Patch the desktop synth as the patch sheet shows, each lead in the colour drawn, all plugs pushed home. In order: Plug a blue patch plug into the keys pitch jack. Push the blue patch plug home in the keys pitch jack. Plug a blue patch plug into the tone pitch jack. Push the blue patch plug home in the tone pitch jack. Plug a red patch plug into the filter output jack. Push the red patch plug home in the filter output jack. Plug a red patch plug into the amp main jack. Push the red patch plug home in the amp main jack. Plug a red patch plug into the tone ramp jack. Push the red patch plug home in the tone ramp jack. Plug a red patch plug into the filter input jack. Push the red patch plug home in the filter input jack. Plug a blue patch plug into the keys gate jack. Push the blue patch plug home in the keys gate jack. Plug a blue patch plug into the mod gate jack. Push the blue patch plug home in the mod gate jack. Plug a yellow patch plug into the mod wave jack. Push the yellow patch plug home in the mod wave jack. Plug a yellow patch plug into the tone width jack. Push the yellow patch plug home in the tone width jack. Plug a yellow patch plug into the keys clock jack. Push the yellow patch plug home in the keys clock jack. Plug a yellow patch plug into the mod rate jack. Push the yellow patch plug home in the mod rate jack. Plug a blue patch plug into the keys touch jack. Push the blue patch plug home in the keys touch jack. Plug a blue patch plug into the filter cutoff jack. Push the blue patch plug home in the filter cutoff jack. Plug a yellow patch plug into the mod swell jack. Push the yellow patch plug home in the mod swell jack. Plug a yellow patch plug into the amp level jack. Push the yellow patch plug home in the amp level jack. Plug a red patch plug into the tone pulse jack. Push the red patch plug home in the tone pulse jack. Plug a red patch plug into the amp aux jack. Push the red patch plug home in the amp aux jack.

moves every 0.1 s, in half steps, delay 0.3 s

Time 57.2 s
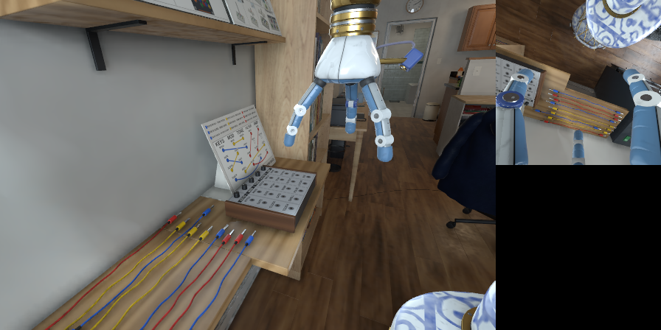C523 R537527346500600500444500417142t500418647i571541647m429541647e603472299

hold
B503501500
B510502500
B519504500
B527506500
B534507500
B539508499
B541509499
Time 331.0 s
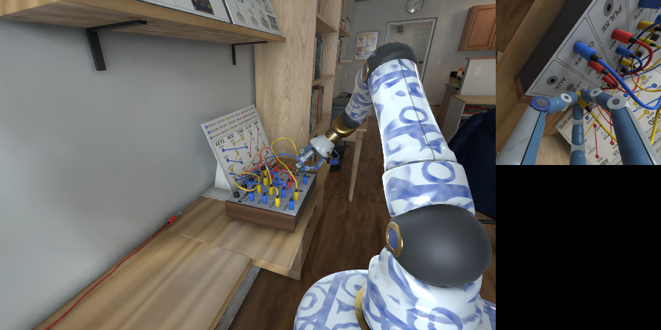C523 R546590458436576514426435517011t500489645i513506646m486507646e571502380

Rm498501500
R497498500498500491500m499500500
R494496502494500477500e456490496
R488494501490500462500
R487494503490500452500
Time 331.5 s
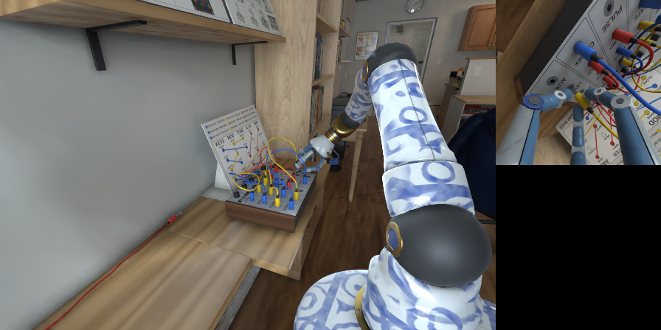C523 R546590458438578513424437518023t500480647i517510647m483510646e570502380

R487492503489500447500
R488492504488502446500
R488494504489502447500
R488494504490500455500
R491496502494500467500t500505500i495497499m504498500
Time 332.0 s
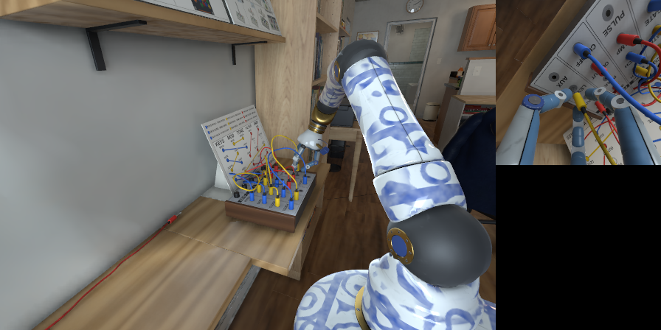C523 R545589459476597505406476522024t500480647i518510647m483510646e551501379

hold
Rt500505500i495497500m504498500
Rt500505500i496498500m504498500
Rt500505500i496498500m504498500
Rt500503500i495497500m505497500
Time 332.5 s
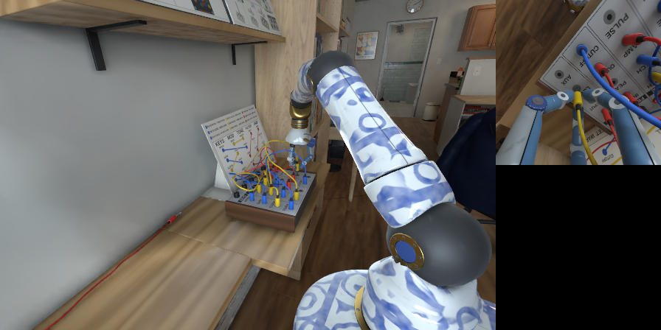C523 R544588459499600501403499523014t500485647i513508646m486508647e542504380

Rt500512493i485492491m514492491
Rt500523485i472484478m527484478
Rt500531477i464479464m536480465
Ri465480466
R500502500t500529479i466480467m535480467
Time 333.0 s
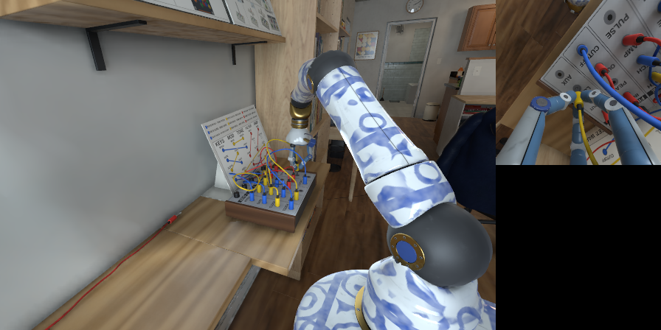C523 R544588459500600501403499523007t500489646i510506647m489506646e542504380

R500510500t500528480
R500516500
R500524500
R500532500
R500536500497500500500
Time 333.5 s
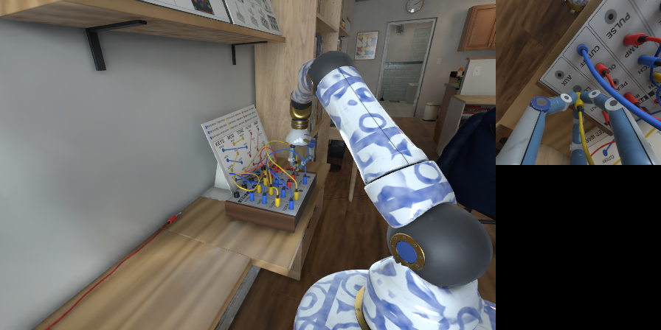C523 R544589459500600501403499523006t500490645i509506646m489506646e542504380

R498534501
R498536501
R498528501
hold
hold
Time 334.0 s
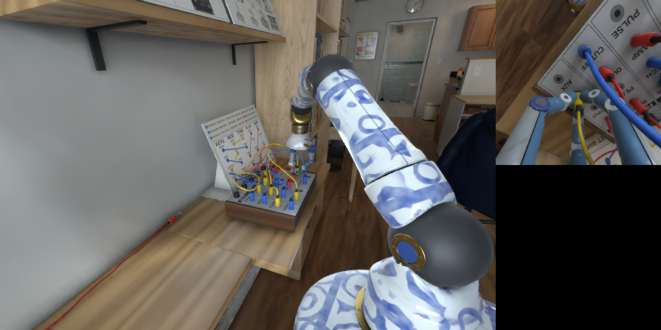C523 R544594459500600500403500523006t500489646i510505645m490506645e542506381

hold
R498508501500500500500
R498500501i466481469m534481470
R498498501t500521486i474485479m526485479
Rt500504496i492496494m509495494
Rt500492501i506504501m495504501
Rt500491501i508506501m493505501
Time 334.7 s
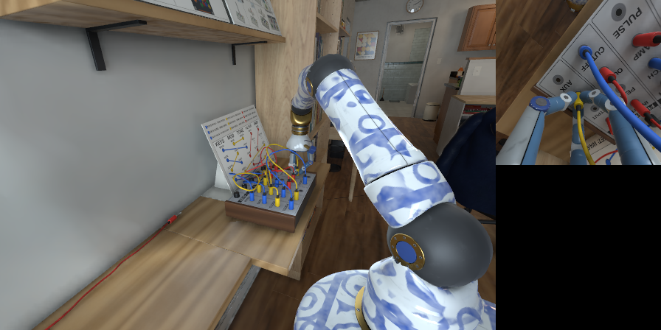C523 R544594459500600501403499523006t500489646i510505645m489506645e542506381

Rt500491501i508506501m492506501
Rt500496500i507505501m495503501
Rm499501500
R502500499501500502500i504503501m500500501
R502494499501500504500
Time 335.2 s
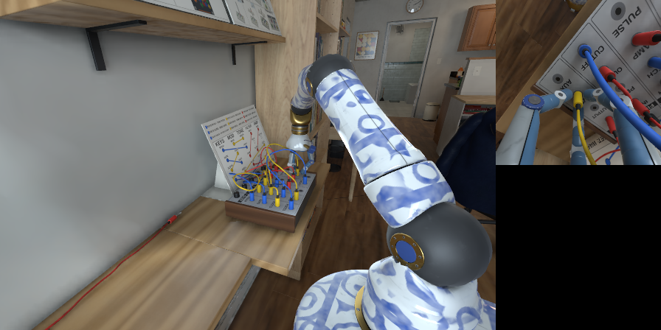C523 R544594459500600501403499523025t500478647i517510646m482510646e542506381

R503488498502500509500i501501500
R506484498504500518500m500500499
R509478498506500531500i499499500m500500499
R512474499511500543500i499499500
R513474497511500550500i498498500
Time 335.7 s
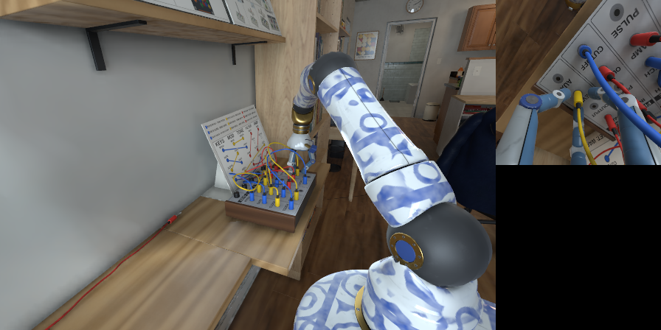C523 R544592459494600502403494522029t500478646i521513647m482511647e545503380

R516472498511498553500
R520470497511498553500i498499500
R531458491511500543500
R540446486509500534500
R550432476504500522500e534482476
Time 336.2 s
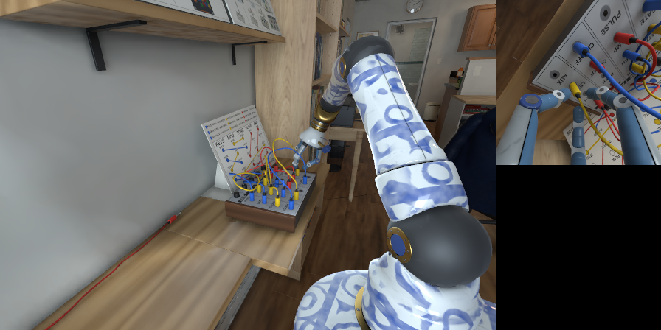C523 R547584459451586511416449520027t500478646i519511647m482511646e564498378

R558420467
R556410458498498504500
R551402458494496502500
R536402462489494499500
R516410462482492496500
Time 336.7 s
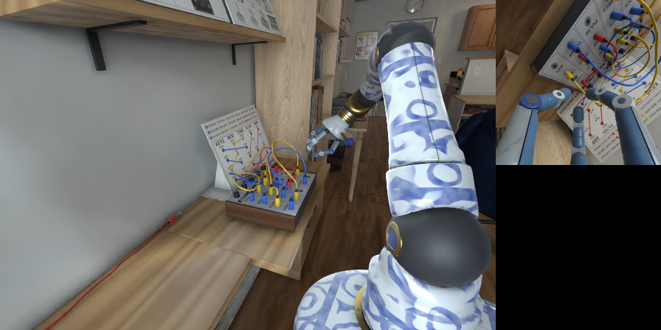C523 R558567453437576515426435518027t500478646i518511647m482511646e573491369

R483432455475490497500
R454458447469490496500
R425480440469490496500
R405496434472490497500
R399502432475490497500
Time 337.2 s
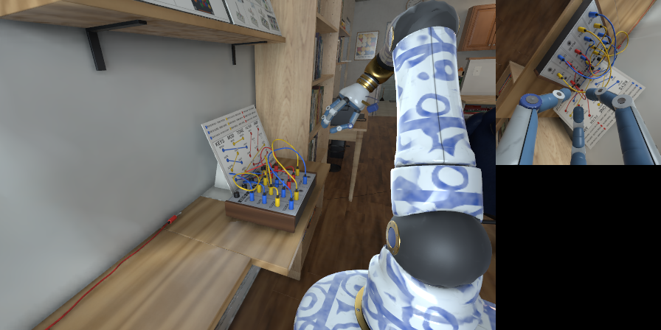C523 R562545441438578500424440523027t500478646i518511647m482511646e572487364

R397504431476490496500
R396504429483488495500
R396504429495486494500
R396502426509478493500
R396502426522468493500
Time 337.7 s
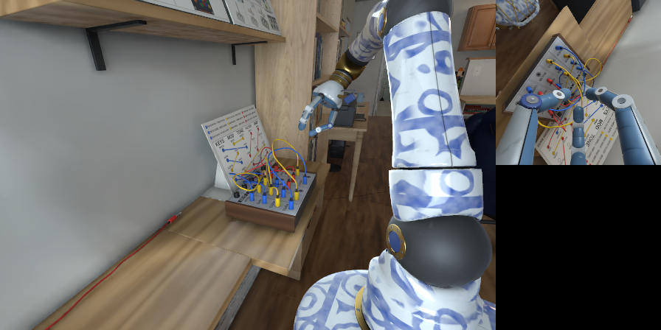C523 R536544422442578477419448529027t500478646i518511647m482511646e562481355

R397506433533458494500
R396512442542452495500
R395524457546450494500
R395536473549450492500
R394546491550450489500
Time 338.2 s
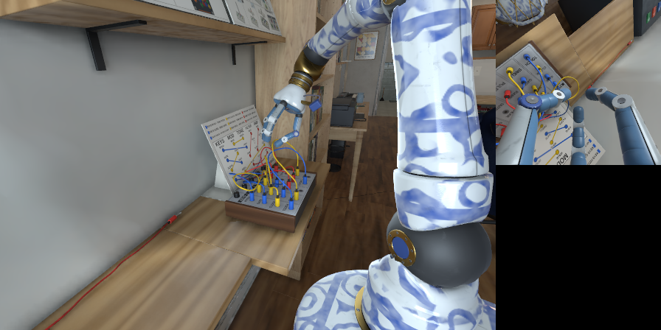C523 R508546403454586477413451495027t500478646i518511647m482511646e556475338

R394552501551450488500
R397554505553452486500
R400556505553454484500
R402556505554456481500
R402554505554456478500
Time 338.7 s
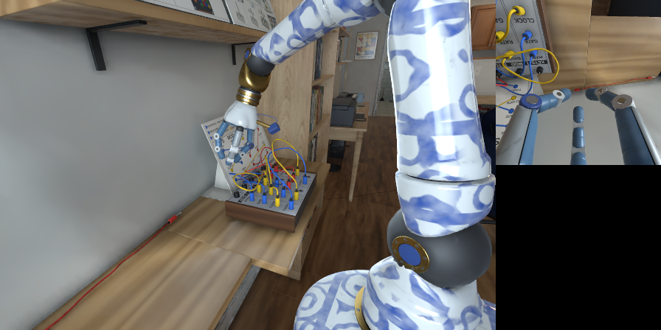C523 R477559399470595503430480432027t500478646i518511647m482511646e547476338

R405552506554458475500
R408552506553460474500
R414556504552462469500
R425560505551464468500
R442568504547468469500
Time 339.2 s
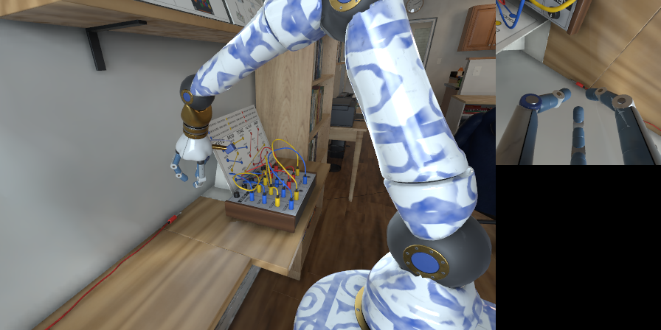C523 R454572401481592535462526411027t500478646i518511647m482511646e528483340

R461574502542474469500
R481572502533482477500
R494562502522490486500
R502538503512496493500
hold
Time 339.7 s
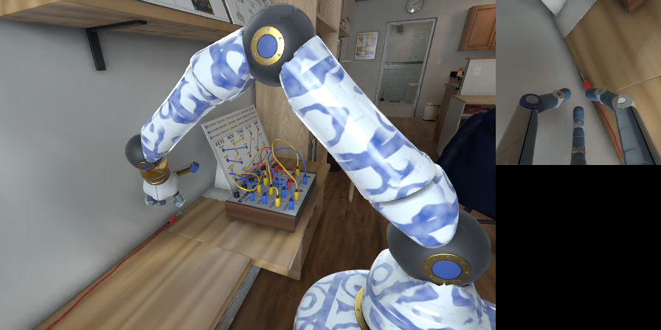C523 R438590402490575565503566425027t500478646i518511647m482511646e505496334

hold
hold
hold
hold
R501508502
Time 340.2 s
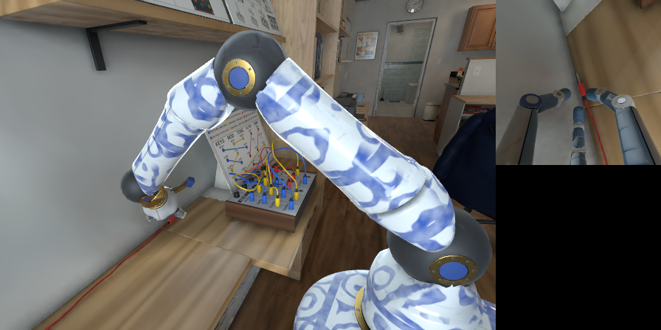C523 R438596402491571570508571430027t500478646i518511647m482511646e501500333

R500516500
R500512500
hold
hold
R500500500
hold
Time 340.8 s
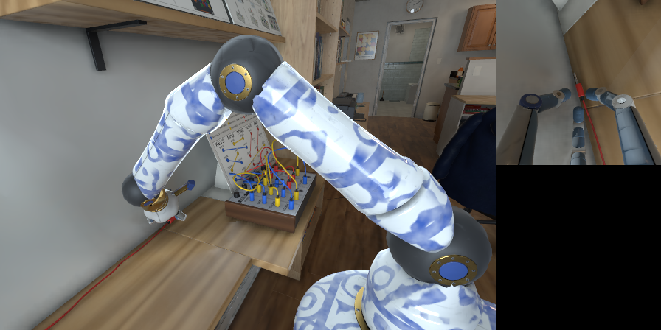C523 R438599402491571570508571430027t500478646i518511647m482511646e500501333

hold
R487508493
R472518487
R472524487500498497500
R477526490
R486528495
R496528498
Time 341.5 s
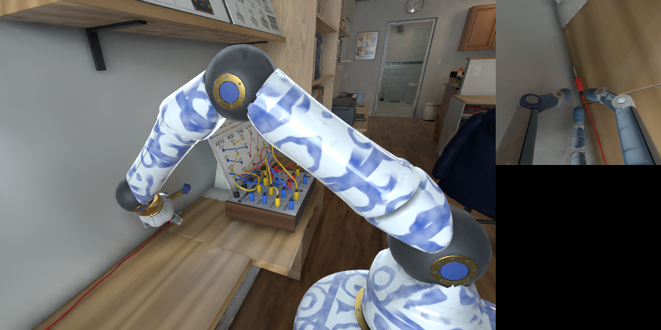C523 R434602400492571570509571430027t500478646i518511647m482511646e497505332

R508522494
R516512488e498496481
R524506481
R528504478
R530502477i502503501m501503501
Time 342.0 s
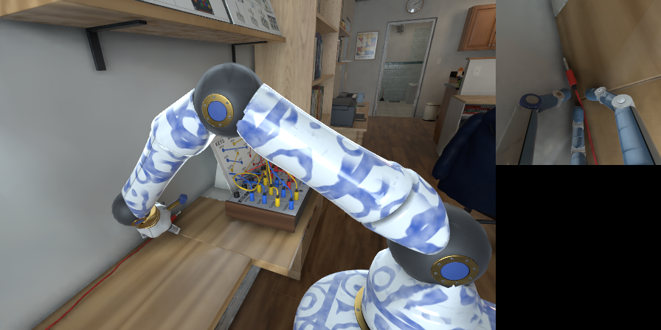C523 R433608398491570570509571430025t500478646i517509646m481509646e494508330

R531500478
R526492482i503504501m501504501
R517484489500504500500i503504501m501504501
R503472500500516500500i501501501m500503501
R494466512500530500500i500499500m499500500
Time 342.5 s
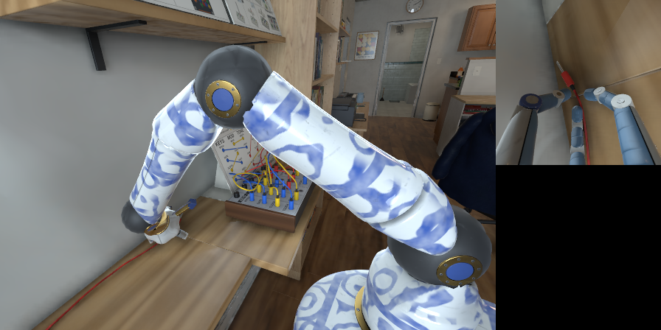C523 R441607393491570570509571430026t500478646i518510646m482510647e497503325

R491468517499538498500i499499500
R491474517499536498500m500498499
R493486511500522500500
R498496504500508500500
hold
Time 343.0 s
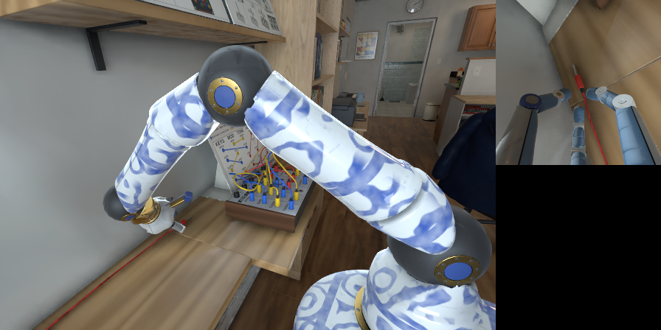C523 R440600395509571570491571430027t500478646i519511647m481511647e495505329

hold
hold
hold
hold
hold
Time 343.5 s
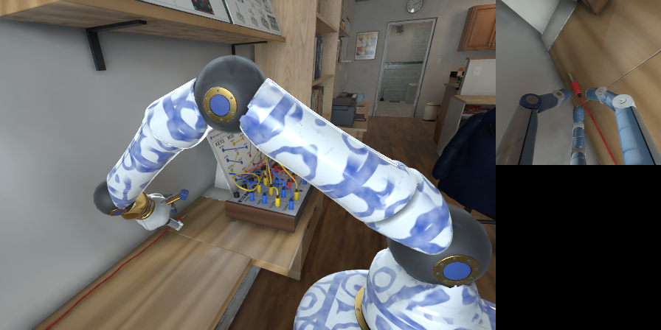C523 R440599396512571570489571430027t500478646i519511647m482510646e495506329

hold
R500504513
R499512528500498500500
R498516540
R498516542501498502500
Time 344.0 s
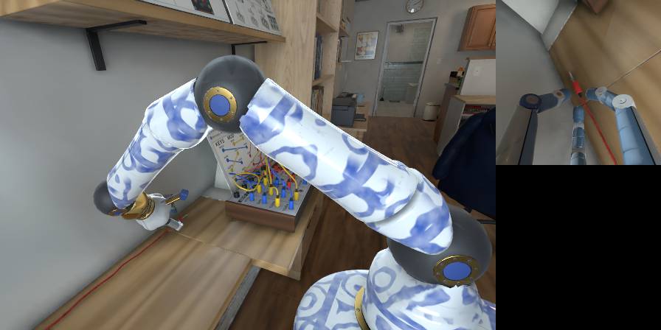C523 R440600397511571570489571430027t500478646i519511647m482510646e494507330

R500520536
R500520526500498500500
R500522513
R502522503
R502520499
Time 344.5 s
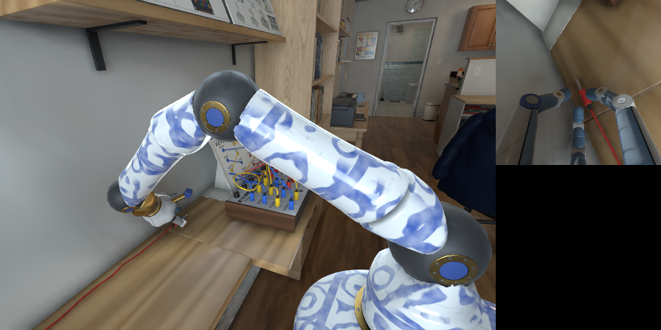C523 R440605406511571570490571430027t500478646i519511647m482510646e492511335

R502516499
R500512500
Rt500502500i498502501m502502501
Rt500507500i493500501m506500501
Rt500504500i497503500m502502501
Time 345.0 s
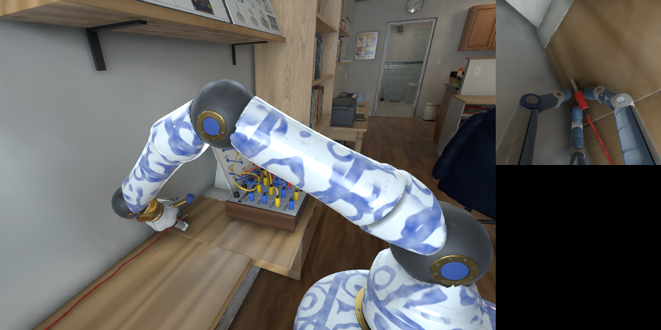C523 R440609406510570570490571430024t500478646i518506646m482507645e491513335

Rt500503499i495502499m504501499
Ri496502499m503502499
Rt500502499i495501499m504502499
R501504502m504502500
hold
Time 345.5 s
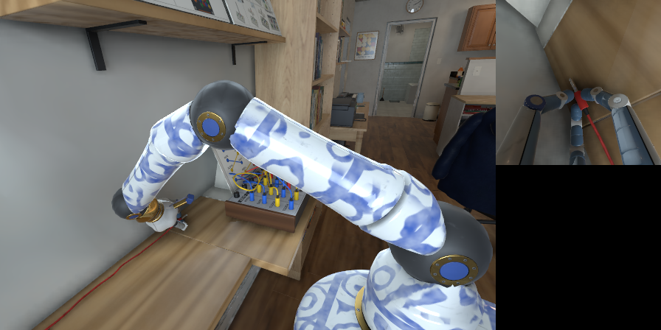C523 R440609406510571570490571430014t500484645i514504645m486504645e491514335

hold
hold
R501504502500500500500
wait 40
R501500502
R501498502
hold
R503498500
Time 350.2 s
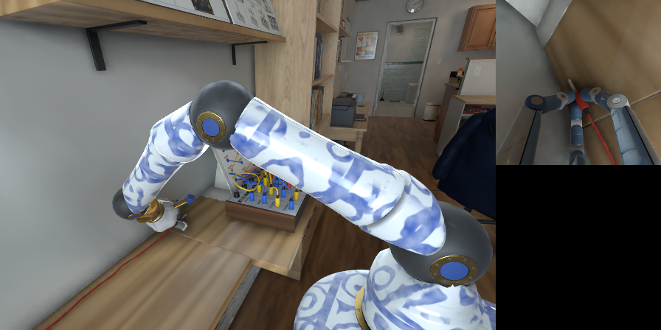C523 R440609406510571570490571430013t500485645i514504645m486505645e491513335

R504492499
R509486495
R518474491
R526466487
R527464486
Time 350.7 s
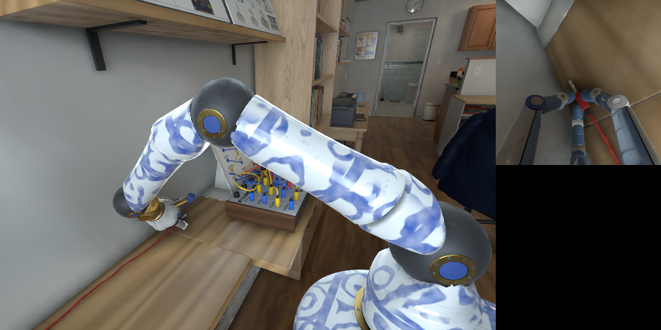C523 R441607406510571570490571430013t500485645i513505645m486507646e492512335

R523470490
R513484495
hold
hold
hold
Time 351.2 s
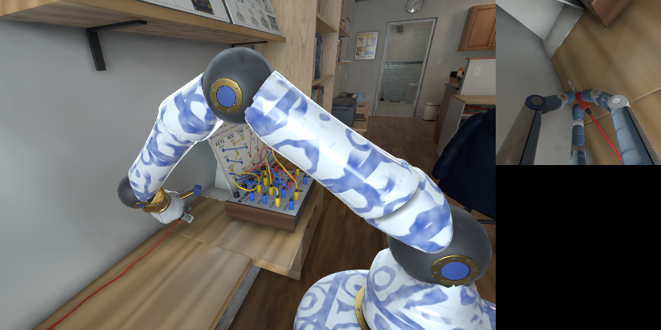C523 R447600403510571570490571430013t500485645i513505645m486507646e498503332

R503492498
R509482495498500501500
R519466492492504509500
R531454488484508515500
R548446483473514524500
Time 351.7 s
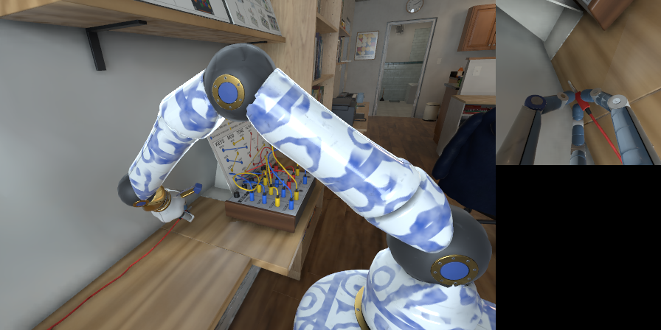C523 R448597402509572569489570429013t500485645i513505645m486507646e499502332

R558448477463520531500
R576456474456526537500
R588466469453528537500
R597472467450530534500
R598476466449532532500
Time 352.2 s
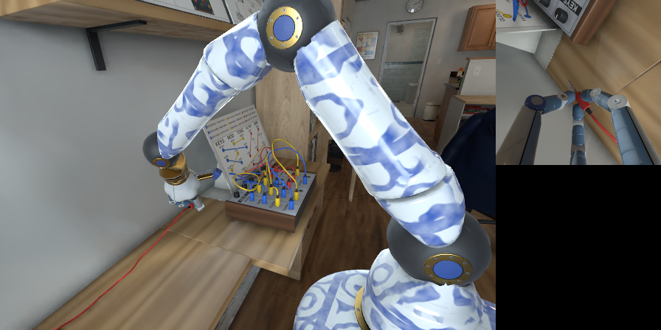C523 R461586397499588548464544418013t500485645i513505645m487507646e521484335

R600476465446534532500i499500500
R604476464448534531500t500502502i499500502m501499502
R607476462447536529500
R612476461445536528500t500503501
R613476460447538526500t500502499i497498499m503498498
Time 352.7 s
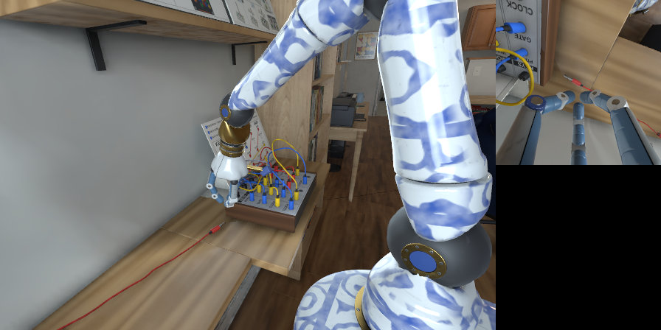C523 R488580386478597508433491426009t500486646i510506645m489506645e549474332

R613476460450538524500t500504498i495497498m505497497
R616476460450538524500t500501500i501500500m500500501
R615478466453536521500i502501501m499501501
R605482491460530521500t500499501
R593486521469524519500
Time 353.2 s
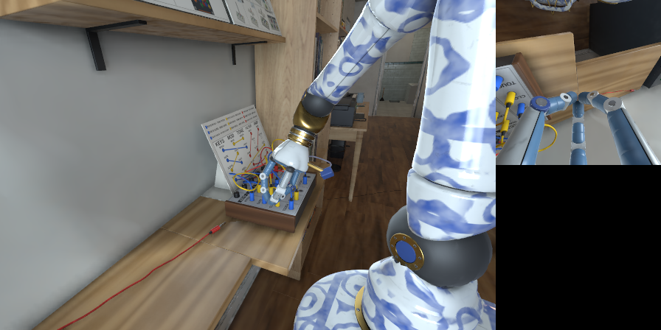C523 R518573374452585478421447469002t500490646i507504645m492504645e561472323

R580492559485518517500
R569498588498512514500
R563500606512510509500
R556502611522512506500
R551500610529514505500
